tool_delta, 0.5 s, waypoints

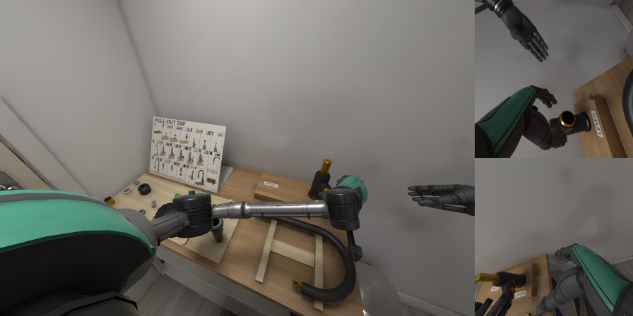R 483 369 291, -77 50 40, 61 40 69, 96, tips 15 -12 123, 21 106 124, 4 106 125, -13 107 122, -28 104 102. L 289 400 341, -3 65 76, -99 8 -12, 62, tips 15 -8 124, 24 -85 125, 6 -85 125, -10 -40 67, -22 -39 59. Base. Head 32 31. Camera 1340, -3 59 81, 100 5 0

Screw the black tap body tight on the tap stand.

R500500500t500500500 L502498550499499511499t500500500i500500500m500500499r500500500l500500500 B500500500
